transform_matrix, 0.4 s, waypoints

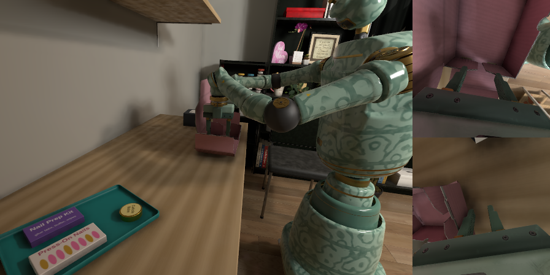R 570 -213 814, 9 29 -95, 1 -96 -29, 30. L 566 121 843, -5 0 -100, -100 0 5, 62. Base. Camera 465 902 1109, 18 -93 -34, -98 -20 5
right matrix: 0.996 0.015 0.087 0.570 -0.011 -0.956 0.292 -0.213 0.087 -0.291 -0.953 0.814; gripper: 0.030
left matrix: -0.004 -0.999 -0.048 0.566 -1.000 0.004 -0.002 0.121 0.002 0.048 -0.999 0.843; gripper: 0.062
base: 0.000 0.000 0.000

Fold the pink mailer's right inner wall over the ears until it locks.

right matrix: 0.996 0.028 0.082 0.571 -0.007 -0.920 0.392 -0.184 0.087 -0.391 -0.916 0.827; gripper: 0.042
left matrix: -0.005 -0.999 -0.047 0.562 -1.000 0.004 0.006 0.122 -0.005 0.047 -0.999 0.829; gripper: 0.064
base: 0.000 0.000 -0.001
